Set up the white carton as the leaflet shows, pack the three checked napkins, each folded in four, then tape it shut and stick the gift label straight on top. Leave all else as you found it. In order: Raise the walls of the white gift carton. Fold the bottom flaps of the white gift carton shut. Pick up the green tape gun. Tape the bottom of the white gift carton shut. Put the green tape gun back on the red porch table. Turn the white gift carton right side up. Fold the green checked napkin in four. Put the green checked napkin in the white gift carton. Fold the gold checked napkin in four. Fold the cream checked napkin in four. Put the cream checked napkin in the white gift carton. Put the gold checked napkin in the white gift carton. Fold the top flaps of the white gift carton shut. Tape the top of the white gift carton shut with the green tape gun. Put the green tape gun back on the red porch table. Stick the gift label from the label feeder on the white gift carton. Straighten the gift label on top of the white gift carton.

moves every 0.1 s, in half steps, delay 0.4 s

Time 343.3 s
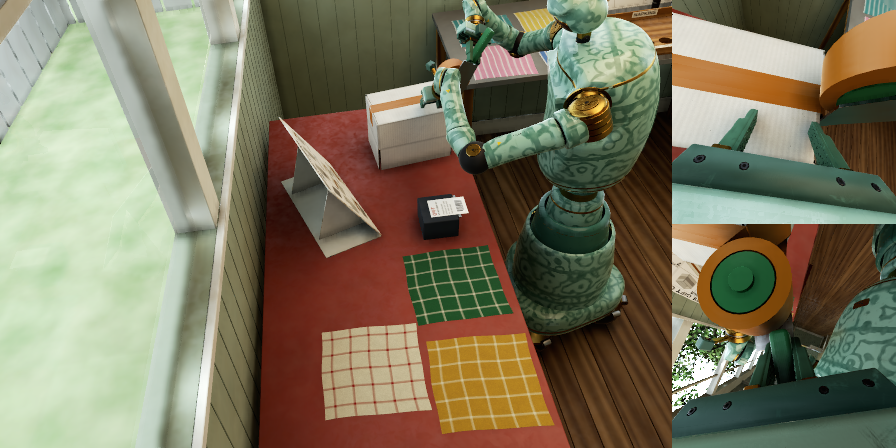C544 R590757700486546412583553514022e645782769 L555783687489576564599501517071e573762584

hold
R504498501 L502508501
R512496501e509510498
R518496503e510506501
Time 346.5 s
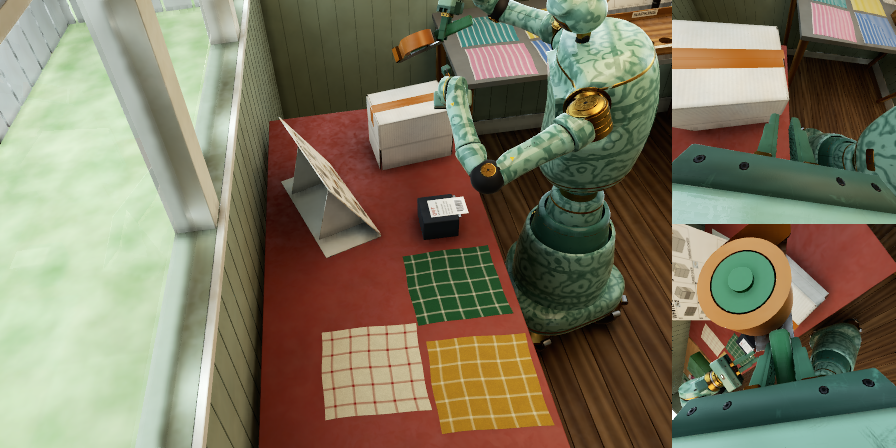C544 R566745722473589463540546580022e624746771 L568773662510573568599499486015e577761560

R456530510524490517500 L516494471500510500500
R450532509522490517500 L516496471500510500500
R444536507518492516500e472548459 L514498473502510499500
R443538505517494513500e471550454 L514498473502510499500
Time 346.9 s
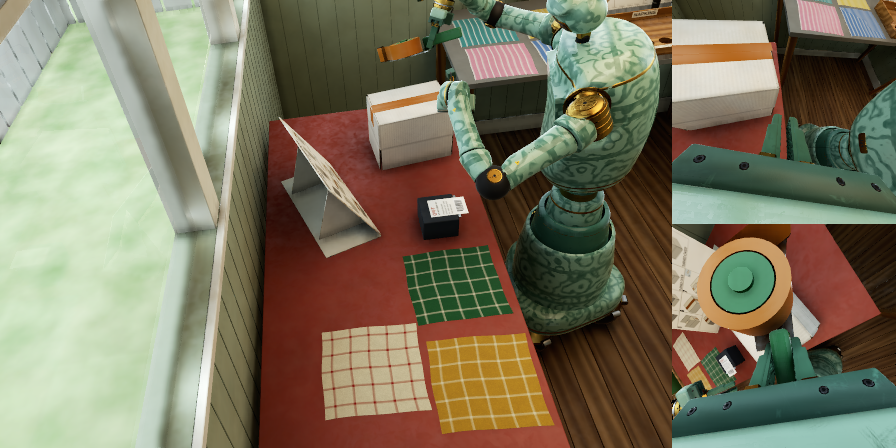C544 R556753725466591477528533590022e620749768 L571772656516571568598499478009e580761554

R445538505519494514500e474550453 L514496473502510499497
R444538507519492514500 L516496473502510499500
R442536506517492513500 L516496473502508501495
R442536506517494515500 L516498473502508501500
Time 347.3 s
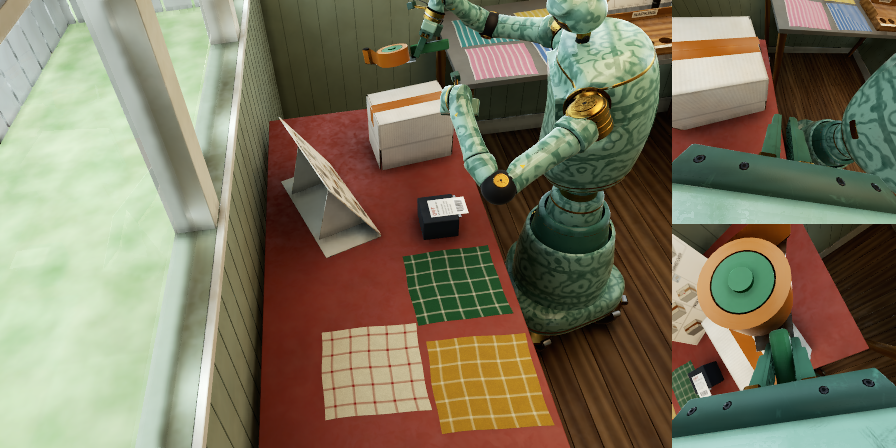C544 R544761727458590489519520596022e615757761 L574771650521570568596499471009e583761549

R446534506517494515500 L513498475500510500500
R470520504512496510500 L508498486
hold
R502496499
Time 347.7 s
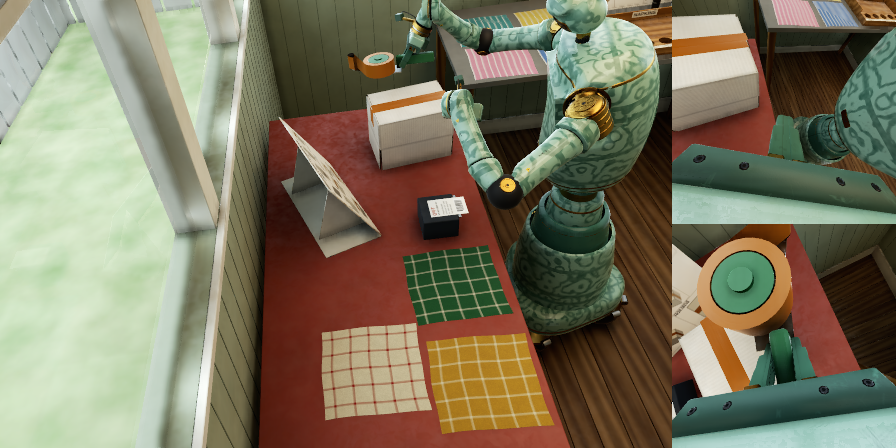C544 R531770729451587499512508599022e609767751 L577770644526569567593499464000e586761544

hold
L502498499
hold
hold
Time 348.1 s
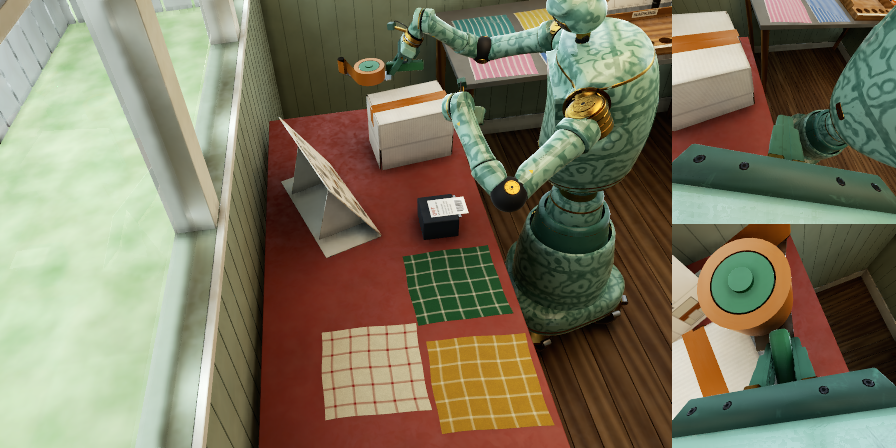C544 R524775730447585505509499600022e608771746 L578770640529569566592499460000e587761542

R502494499
hold
R502494499499500504500
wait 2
B501499501
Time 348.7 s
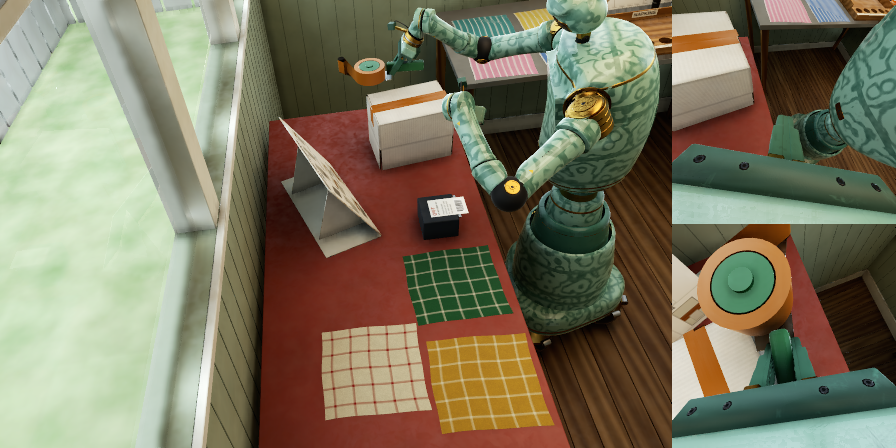C544 R524775730447584505509500600022e608771746 L579770640529569566592499460000e587761542

B503497502
B505495505
B508492508
B511489510
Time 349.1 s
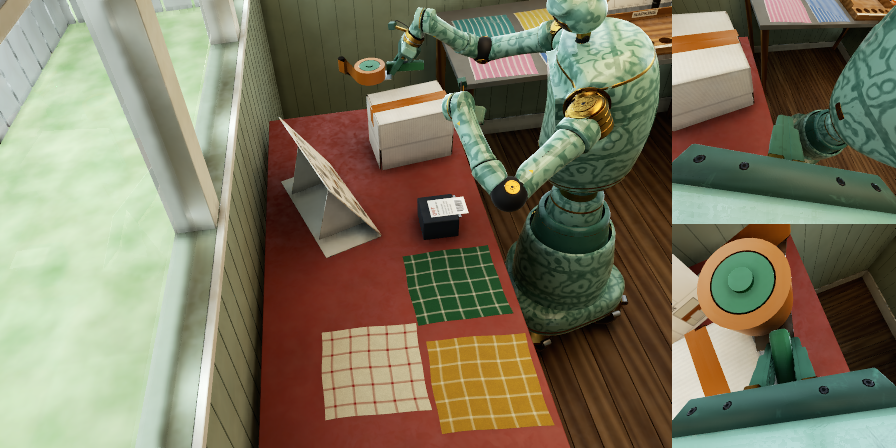C544 R524775730446584505509500600022e608771747 L579770640529569566592499460000e587761542

B514486512
B516484515
B518482517
B520481518
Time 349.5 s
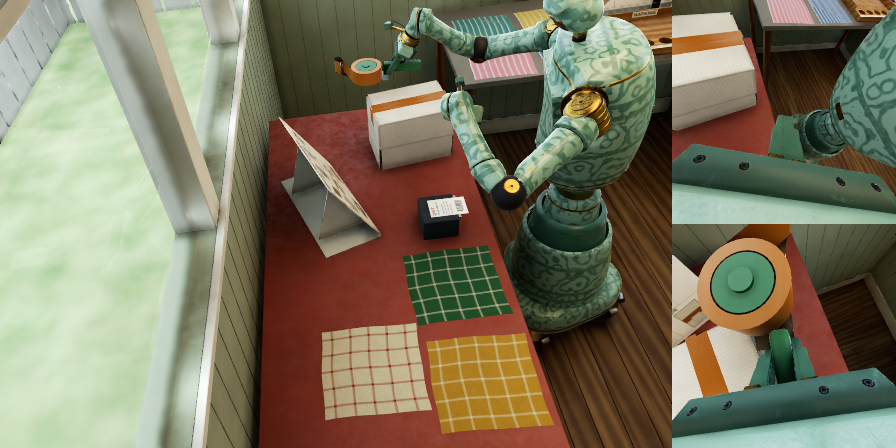C544 R520775730446584504507500600022e605771748 L576770641528569567592499462000e587761543

B522479520
B523478521
B525477522
B525476522
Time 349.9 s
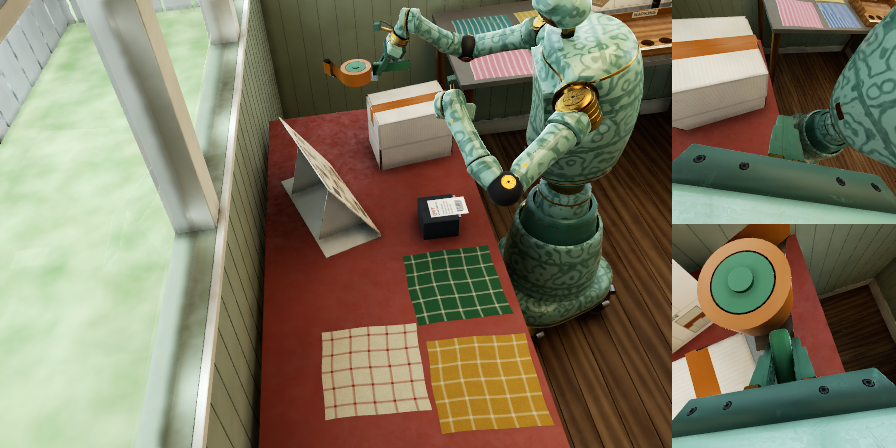C544 R510775731446584501502500600022e594771753 L570770645525569568594499466000e586761547

B524476522
B524477521
B524478521
B522479520
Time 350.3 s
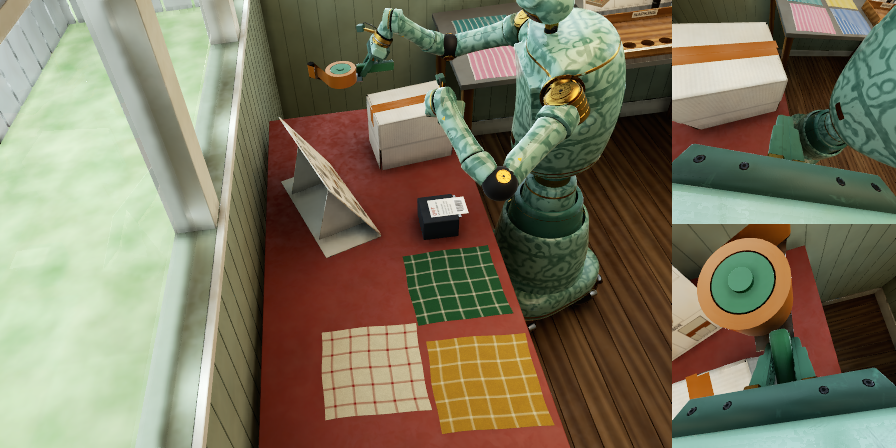C544 R495775731446584498496500600022e579771758 L562770650520569569596499473000e583761553

B521480519
R504494499 L504498501502500501500 B520481518
B517483516
B514485513
